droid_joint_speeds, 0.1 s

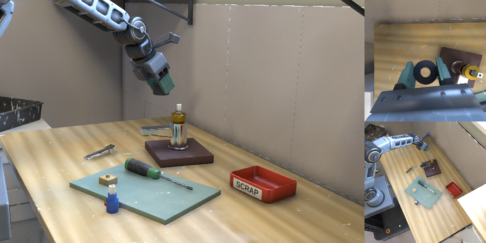R joints -22 27 90 -8 29 12, 618 215 1021, 55 15 -82, 27 -96 0, 46. Torso joints 468. Camera 154 -977 1244, 39 89 -25, 92 -40 2

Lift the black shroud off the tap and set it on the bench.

[-0.13, 0.36, 0.04, 0.17, -0.43, -0.26, 0.62, 0.000]
